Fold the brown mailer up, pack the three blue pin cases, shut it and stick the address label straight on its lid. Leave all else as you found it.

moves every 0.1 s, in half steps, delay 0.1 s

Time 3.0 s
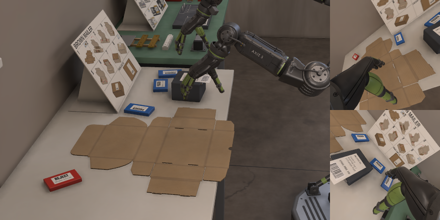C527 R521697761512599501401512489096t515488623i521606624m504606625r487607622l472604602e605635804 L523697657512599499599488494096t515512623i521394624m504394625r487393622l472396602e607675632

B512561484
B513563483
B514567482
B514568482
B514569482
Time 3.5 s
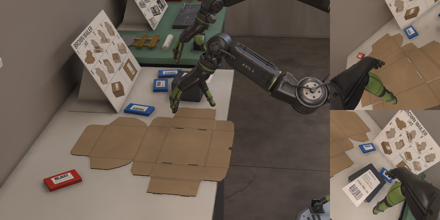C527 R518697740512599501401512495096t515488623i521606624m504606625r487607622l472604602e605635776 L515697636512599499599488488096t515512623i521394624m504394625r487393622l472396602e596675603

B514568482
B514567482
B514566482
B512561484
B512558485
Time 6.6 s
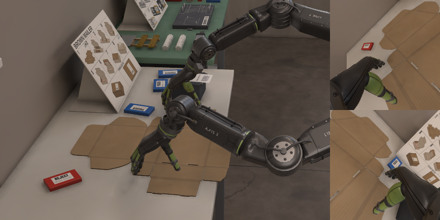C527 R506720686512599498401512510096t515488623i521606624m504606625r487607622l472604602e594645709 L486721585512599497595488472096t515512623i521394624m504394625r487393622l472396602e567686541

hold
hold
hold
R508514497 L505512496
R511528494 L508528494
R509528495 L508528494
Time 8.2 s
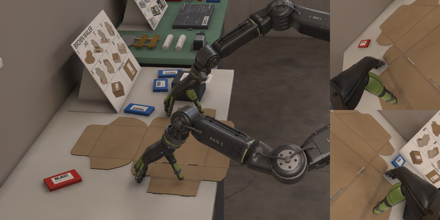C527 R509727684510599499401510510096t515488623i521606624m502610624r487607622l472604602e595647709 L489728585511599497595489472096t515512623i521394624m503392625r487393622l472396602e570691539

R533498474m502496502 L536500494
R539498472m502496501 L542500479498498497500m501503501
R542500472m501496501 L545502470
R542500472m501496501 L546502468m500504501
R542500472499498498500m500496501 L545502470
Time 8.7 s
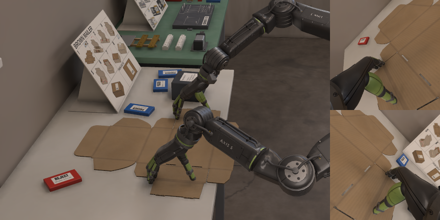C527 R517726677511599499401511510096t515488623i521606624m505608625r487607622l472604602e597646712 L498728582511599497596489473096t515512623i521394624m505392625r487393622l472396602e575696531

R542500472 L543502471500498497500e523506459
R542500472500498497500 L546502471
R539500472m500497500e503488500 L546502471m499504500
R533500477e502490499 L537502476
R525500483499498498500 L526502482
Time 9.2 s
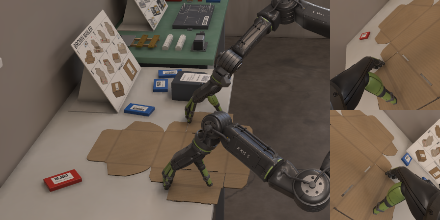C527 R527726671511599499401511509096t515488623i521606624m504606626r487607622l472604602e600643714 L508728575510599497596489474096t515512623i521394624m505393625r487393622l472396602e582698520

R514500492 L515502490
R506494498m500499500 L508496497
R497460500500498500500 L495466494
R492422493499496506500m501500500 L489432486500502500500
R505416461498490514500m500502500e512460499 L502420473502512506500m500498500
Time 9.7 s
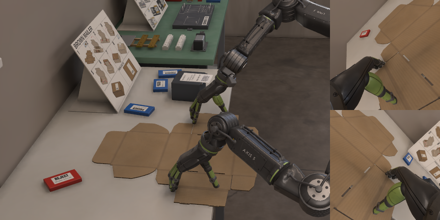C527 R530723668512599499401512508096t515488623i521606624m504604626r487607622l472604602e601641715 L512726572512599497596488474096t515512623i521394624m504396625r487393622l472396602e583698517

R521432427497484522500e505466493 L517422461503520508500
R529440408497480528500e500476490 L526426449505526509500
R529442408495480529500 L527428448506528511500m500499500
R529446411495480527500 L527432448506528511500
R527446412497482528500 L527432448506528511500
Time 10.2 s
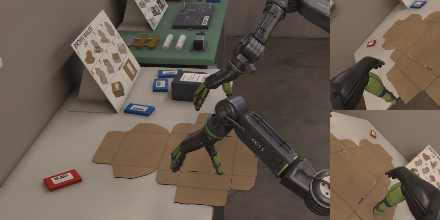C527 R534705649491600497401491493096t515488623i521606624m504606626r487607622l472604602e603633714 L515705561504600499590496456096t515512623i521394624m504394625r487393622l472396602e586690506

R529446411495480529500e483490475 L527430448506528511500
R529446411495480527500e481486469 L529432449507528509500
R529444411497480528500e477488465 L529430449507528509500
R527450418495482527500e477492465 L527436451505526509500
R519468450497488515500 L516458469502516506500
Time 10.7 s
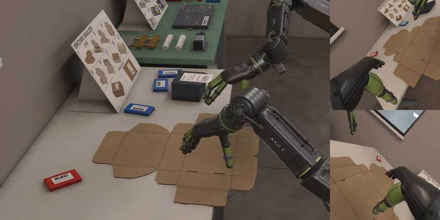C527 R540690624466594491410465476096t515488623i521606624m504606626r487607622l472604602e598630706 L521687546495600506575508434096t515512623i521394624m504394625r487393622l472396602e594682494

L507484492
R500498503498500501500
hold
hold
hold
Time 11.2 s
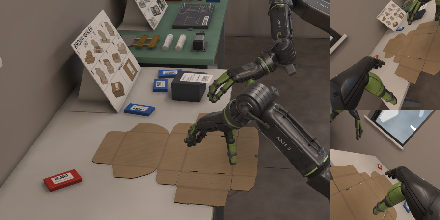C527 R542686618460591487414458472096t515488623i521606624m504606626r487607622l472604602e596629704 L523682542493599508570511429096t515512623i521394624m504394625r487393622l472396602e595680492

hold
R504498502 L504498502
R504498505 L505496503
hold
hold
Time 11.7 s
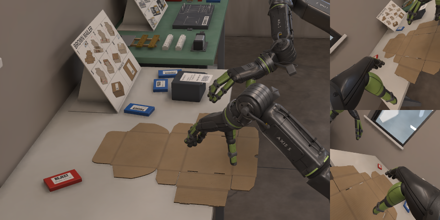C527 R542686618460591487414458472096t515488623i521606624m504606626r487607622l472604602e596629704 L523682542493599508570511429096t515512623i521394624m504394625r487393622l472396602e596680492

R503498500
hold
Lt505497501i500498499m500499500
Lt534476502i501491496m500491499r500497499
Lt556446489i503475486m500478494r499488496l498496497
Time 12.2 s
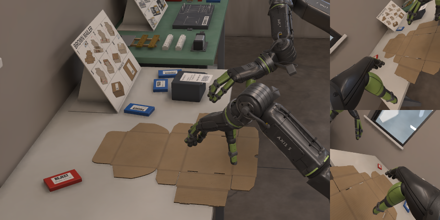C527 R542686617460591487414458472096t515488623i521606624m504606626r487607622l472604602e596629704 L523682542493599508570511429096t519510624i521394624m504393625r487393622l472396602e596680492

Lt551421469i505466476m501465485r497476488l494493495
Lt513415454i505473478m501470484r496473484l491487489
Lt485438463i503486486m500480487l491485486
Lm500489490r498490491l494489490
Lt491489493m500494494r499493493l497494493
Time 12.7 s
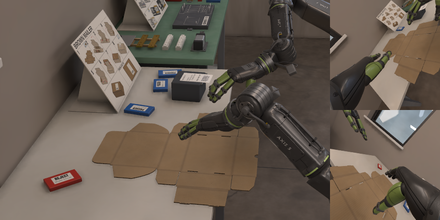C527 R542686618460591487414458472096t515488623i521606624m504606626r487607622l472604602e596629704 L523682542493599508570511429033t566404578i526360602m504351607r483362605l463383593e596680492

Lt493495498r499494494
Ll499498497 B499504495
Ll499497497 B497514481
Lt501500500r500500499 B494527463
Lt501500500 B491538449
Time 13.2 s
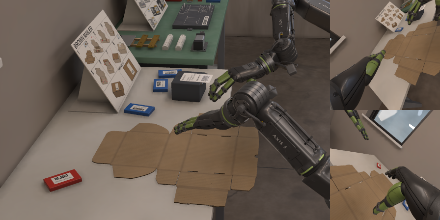C527 R543686619460591488413458476096t515488623i521606624m504606626r487607622l472604602e598629703 L521682545493599507567510427028t556396574i527360601m504346602r482355598l460377585e593680491

B490543445
B491540448
L500498503t498499500 B493532458
Li500497496 B496517476
hold
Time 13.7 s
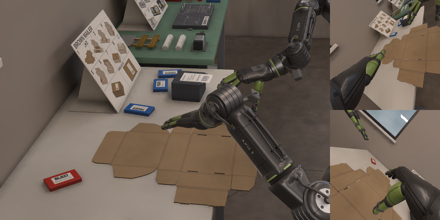C527 R547686617458591497410458492096t515488623i521606624m504606626r487607622l472604602e617629691 L512682547495599509553511416028t556396574i527360601m504346602r482355597l460377585e573680485

Lt501500500
hold
Lt499500500
Lt497499500
Lt496499500
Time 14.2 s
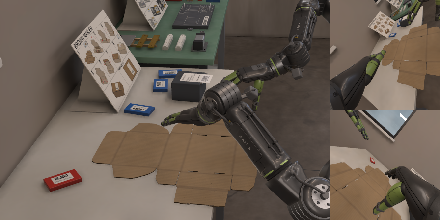C527 R547686620458591496410458492096t515488623i521606624m504606626r487607622l472604602e619630691 L512682550494599509553510416029t557397574i526360601m504346602r482355597l460377585e572680485

Lt499500500
hold
hold
Lt501500500
R502502499 L502502499
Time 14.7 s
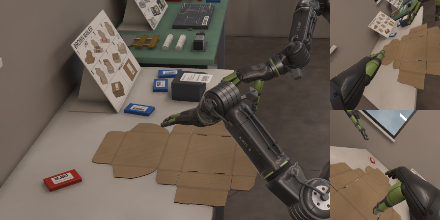C527 R547686619458591496410458492096t515488623i521606624m504606626r487607622l472604602e619629691 L512682549495599509553510416028t555396574i526360601m504346602r482355597l460377585e572680485

R503512500e499516498 L502514499e500516500
R504528502e500532500 L503528500e498532501
R504542502e498544501 L504540502e500542500
R501548502e496548498 L502546503e503544498
R501546502e497546500 L501544502e502544499
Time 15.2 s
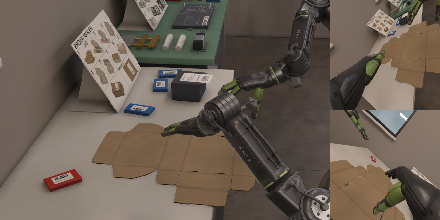C527 R547694619458591496410458492096t515488623i521606624m504606626r487607622l472604602e618636691 L512690549495599509553511416028t556396574i526360601m504346602r482355597l460377585e572686484

R503540500e499542498 L503540500e500542500
R503540500e499542498 L503540500e500542500
R503538500e499542498 L504538502e500542500
R501536502e500540500 L503536500e498542501
R501528502e503534500 L503528500e495538504
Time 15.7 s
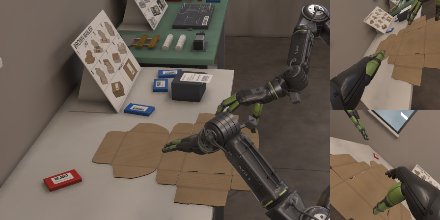C527 R547706619458591496410458492096t515488623i521606624m504606626r487607622l472604602e618648691 L512702549495599509553511416028t556396574i526360601m504346602r482355597l460377585e572698484

R501514502e504518499 L501512502e495524504
hold
hold
hold
hold
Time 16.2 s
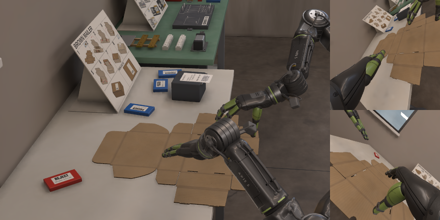C527 R547709619458591496410458492096t515488623i521606624m504606626r487607622l472604602e619652691 L512705549494599509553511416028t556396574i526360601m504346602r482355597l460377585e572703485

R503508500 L468524508504506502500
R503514500 L432548513509512505500
R501518502 L415560519511514507500
R500516503 L415558519511512507500
R501516502500502500500 L417558517511512507500
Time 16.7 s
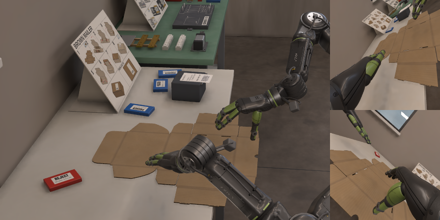C527 R547712619458591496410458492096t515488623i521606624m504606626r487607622l472604602e618654691 L498715552493599516545517412028t556396574i526360601m504346602r482355597l460377585e568707491

R501516502 L418556516511514507500
R503516500 L421560516511514507500
R501516502 L426560520511512507500
R501512502 L448550518508508507500
R503508500 L468536515505506506500
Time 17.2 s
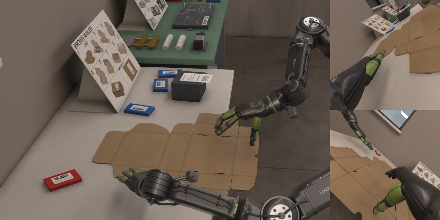C527 R547717619458591497409458493096t515488623i521606624m504606626r487607622l472604602e616658691 L477733558492596526533527410028t556396574i526360601m504346602r482355597l460377585e559707510

R504504499 L477528510505504506500
R503504500 L477526510505504503500
R501506502 L479528512505504503500
R498516501e492508493 L489518511
R498528501e489514493 L499506506501500502500
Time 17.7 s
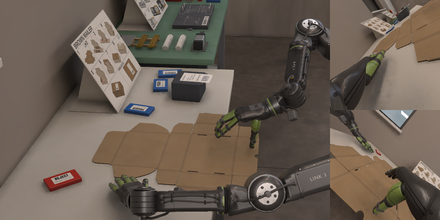C527 R547719619458591497409458493096t515488623i521606624m504606626r487607622l472604602e615660691 L470742561491595531528533410028t556396574i526360601m504346602r482355597l460377585e553699523

R500532500 L504500502
R498534501 L504500502501500502500
R498534501 L502500503
R500532503 L504500505
R500520503
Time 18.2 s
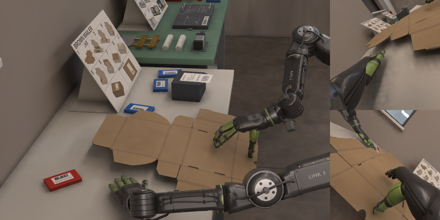C527 R546727619458591497409458493096t515488623i521606624m504606626r487607622l472604602e613666690 L470743562490594532528534410028t556396574i526360601m504346602r482355597l460377585e552698525

R501506502 L503498500
hold
hold
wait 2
Rt501500500
L506494501
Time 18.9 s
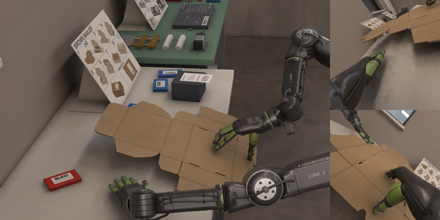C527 R545730619458591497409458493096t515488623i521606624m504606626r487607622l472604602e612668690 L470743562490594532528534410028t556396574i526360601m504346602r482355597l460377585e552697525

hold
L504496502
hold
hold
L508498527503502500500
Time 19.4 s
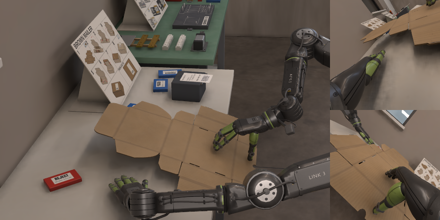C527 R545730619458591497409458493096t515488623i521606624m504606626r487607622l472604602e613668690 L470743562490594532528534410028t556396574i526360601m504346602r482355597l460377585e552698525

L511498553
L512500564500504500500
L512498564500504500500
L512498564
L513500561501504502500
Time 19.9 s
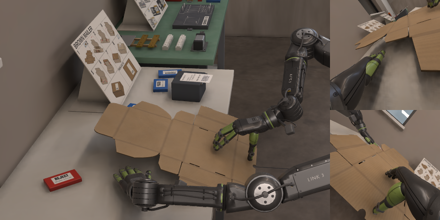C527 R545730619458591497409458493096t515488623i521606624m504606626r487607622l472604602e613668690 L472743576491594534525535410028t556396574i526360601m504346602r482355597l460377585e553703528

L513498561501504502500
R503494500 L512496560
R504472499e503478498 L510494538500502500500
R508450501e511460501 L507490515
R520444499501498494500 L507488505501502502500m500499499
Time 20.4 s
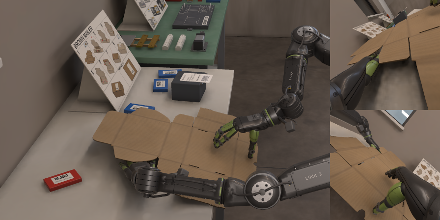C527 R546726619458591497409458493096t516488623i521606624m504606626r487607622l472604602e613666690 L475743590491594534523535409028t556396574i526360601m504346602r482355597l460377585e554706534

R530450502502494483500 L508486504
R539462507504488476500 L507486505500502500500m500499498
R542476508505488473500t499500500 L505488503m500500499
R529488505501492482500 L505492503500502500500
Lm500501501
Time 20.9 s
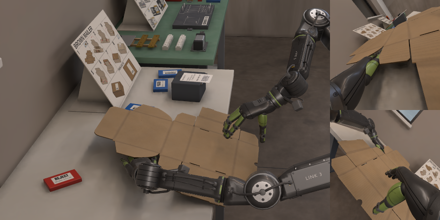C527 R555717620475597497404475485096t515488623i521606624m504606626r487607622l472604602e620652692 L476740591492593535522536409028t556396574i526360601m504346600r482355597l460377585e554706534

hold
hold
hold
Rt501500500
Rt518509502i501507497m500504499r500501500 L503496500
Rt548539497i502518491m500513497r499508497l499502499
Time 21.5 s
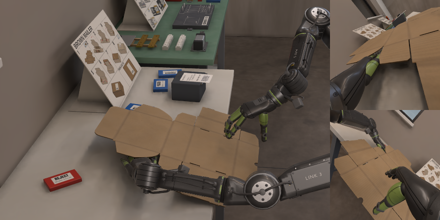C527 R555717620476597496404476485096t515488623i521606624m504606626r487607622l472604602e621651692 L476740591492593535521536409028t556396574i526360601m504347601r482355597l460377585e554706534

Rt558568479i504530480m500528492r498521491l496506496
Rt534586460i505529477m500535485r497525487l492512490
Rt493578455m500526485r496525482l491514488
Rt478549470i502508492m500511491l492513487
Rt484521486i501504495m500508491r498510490
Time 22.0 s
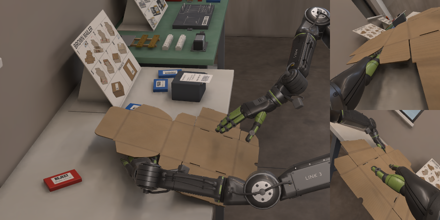C527 R555717620476597496404476485044t575582588i526638604m504645611r484635607l465615595e621651692 L476740591492593535521536409028t556396574i526360601m504347601r482355597l460377585e554706534

Rt492507495i500504496m500507493
R502502499t496502499m500505496
R493526488500504503500t497501501i500503496m500502499l500501499e474516483
R480554475499510506500i500503496e448538467
R475568469501512507500m500501498
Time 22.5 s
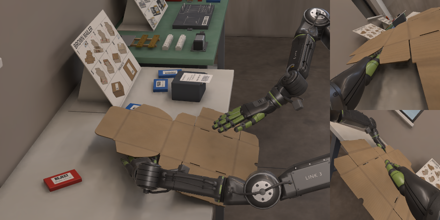C527 R555719619475597496404475486029t556604574i526641600m504654602r482645598l460623585e619652691 L476740591492593535521536409028t556396574i526360601m504347601r482355597l460377585e554706534

R478568469501510507500 Li501497496
R479568473499508508500t501500500
R480566478499506506500m500501498e465558472 Lm500500501
R490556487500502497500t499500500m500501498e477538477 Li500497496
R498542497500500490500e488520484
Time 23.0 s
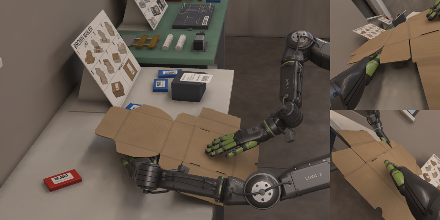C527 R548737612470595498405470494028t557603575i526642600m504652604r482645597l460623585e606668682 L476740591492593535521536409028t556396574i527360601m504346601r482355597l460377585e554706534

R501542502500500484500i501501498m502495505 Li500496495m500499499
R502548503502500480500i501501499m503498502 L502496506m500498498
R504544505i501500500m504495505 L502496522508496501500i500496494
R505536503499498480500i502498502m504494506r501496504 L506494536515494503500i500497495
Rt499501500i502498502m505494506r501496505l500498502 L518476539510502503500t502500498
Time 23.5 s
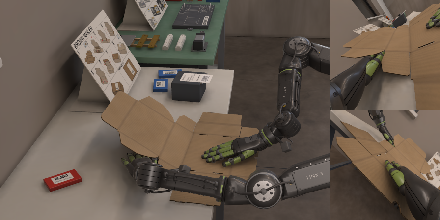C527 R546744611471596499404471495034t555604575i526647592m502658596r482648593l460624585e604673680 L476740591491593535522536409029t554396576i526358600m504345601r482355597l460377585e554707535

Ri502497503m505493507 L534454540504510502500i501497495e504514489
R508530504503498478500t501500500i502497503m506492507r501494508l500498501 L541448536500518503500t505501498i501497496
Ri502496504r500492509l500499501 L546456530498522501500t505501498
Rt502499500i502496504m505490510r500493508 L555468525496524501500i500498498
Rt500500499i502496504r500493509l500499501 L565484520492526499500t504501499
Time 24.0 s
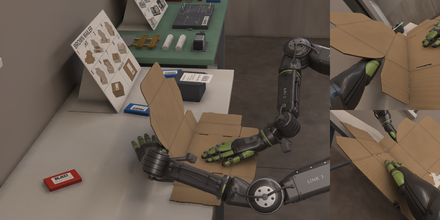C527 R546744611470595499405470496034t556604574i527648591m503658594r483649592l460624584e604673680 L484731601494591542513542410029t555396574i527357598m504346601r482355597l460377585e555710534

Rt501500500i502496503m505491511r500491511l500498502 L567502511484522500500t504501500i500498497
R508530501t500500501i502497503m505490512r500492510 L564514503476518501500t504501500i500498497
Ri502497503m505489513r500491511l499498502 L548514496476516509500t501501501i500500499
Rt499500500i502493506m505488514r500490512 L529510495481518518500t501501501i500501501
Rt501499500i501493507m504485517 L516504498486520524500
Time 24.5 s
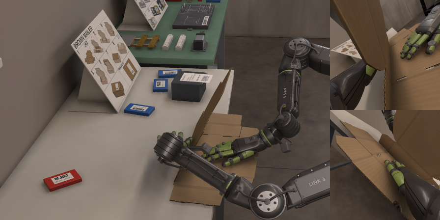C527 R546744611470595499405470496034t556604574i527648590m504658594r483649592l460624584e604673680 L501731603499596528494528404030t556396573i527355595m504346601r482355597l460377585e557713530

Rt499500500i501491509m505487515r499489512l499498503 L508502501488520527500
Ri501493508m504485516r499489512l500498503 L505500503491520530500t502502502
Ri501493508r499489512l500498502 L504502505492520532500t503502502
Ri501493509m505485516r499487513 L505508506492520532500t505503502
Rm505484517 L506512508492518529500t508504502
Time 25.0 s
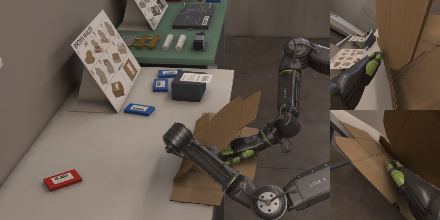C527 R546744611470595499405470496032t555604574i527645592m504657597r482648594l460622586e604673679 L503730602479596521471514405028t550394573i527356596m504346601r482355597l460377585e557713528

Ri501493509r500486513 L506516508492510519500t510505503
Rt501500500m505485516r500486513l500499501 Lt511505503
Ri501493508m505486514r500486513l500501500 L503518508494502505500t514506503
Ri501494507m505485515l500501499 L503518508494500502500t518509503
Ri501493508m505484516r500486513l500501499 L501516504495494494500t520509503
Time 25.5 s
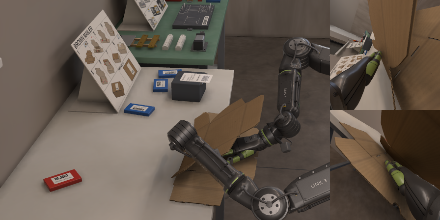C527 R545743611469595499405469496031t556604574i527645595m504656599r482646596l460621587e604673680 L503729602470593522462510408026t544392573i527356596m504346601r482355597l460377585e557713527

Rr500486514 L498514501498486481500t517508504
Ri500493508m505483517l500501499 L497510500500482477500t518509503
Ri500492509r499485514l500502498 L496508498503482478500t518510502
Rm505483517r499486514l500502497 L493506498504482476500t517509501
Rl500502497 L492504496506482475500
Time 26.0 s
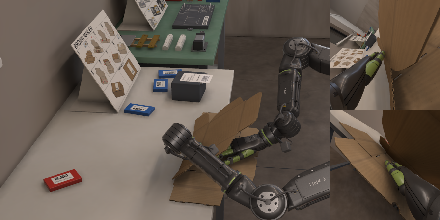C527 R545743611469595499405469496031t556604574i527645595m504655600r483645597l460622587e604673680 L503730603486597522476518405031t555397575i527356596m504346601r482355597l460377585e557713529

Ri500492509r499486513 L489502499510482477500t511505500
Rm505484515 L480498501515482480500
L458490502523482487500t503502499
Ri500493507m505484515 L437484501528482496500t501500499
Rm505482516 L425494493521476501500t498499499
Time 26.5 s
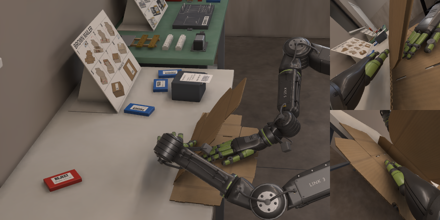C527 R545743611468595499405468496030t556604574i527644596m504655601r482645598l461622587e604673680 L500731603500596530496530405037t568403576i527356596m504346601r482355597l460377585e557713531

L428508486511474501500t495496500
Ri499492508m505482517 L452510487506482501500t493495500
Rm505481517
Lt492496500
hold
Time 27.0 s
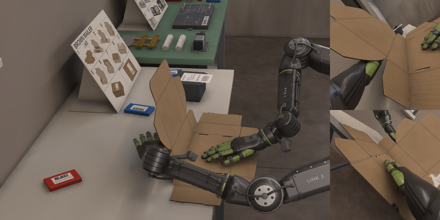C527 R545743611468595499405468496030t556604574i527643597m504654601r482644598l461622587e604673680 L484731601495591542513542410033t562399575i527356596m504346601r482355597l460377585e555709534

Rr500487511 Lt495498500
Rm505481517 Lt499500500
Rr500488511 L496500501
L494502499t501500500
L496502501
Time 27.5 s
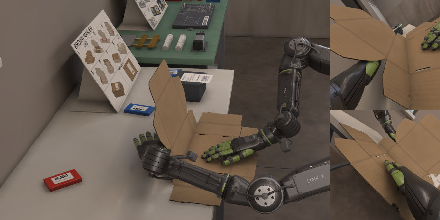C527 R545743611468595499405468496030t556604574i527643597m504654601r482644598l461622587e604673680 L484731601494591542513542410030t555396575i527356596m504346601r482355597l460377585e555709535

Rm505480517r500487512
Rr500488512
hold
R515536503r500488511 L499500496
R520502502 L493500459
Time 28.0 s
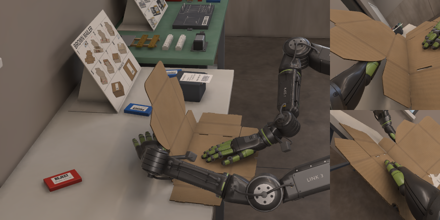C527 R545743611468595499405468496030t556604574i527643597m504654601r482644598l461622587e604673680 L484731601494591542513542410030t556396575i527356596m504346601r482355597l460377585e555709535

R525460503500496477500r500489510e515442509 L486498417
R539438520499488488500m505481516r499491508l499502497e540434537 L484494396
R550430544497480500500i500503498m502485511r499500500e569446571 L491488395500500503500
R556436568496474508500i500506494m498507494r500507493e597466594 L505484399498502504500
R558444577497470512500i500506494m496518485r500509492e618480598 L519480401495502507500
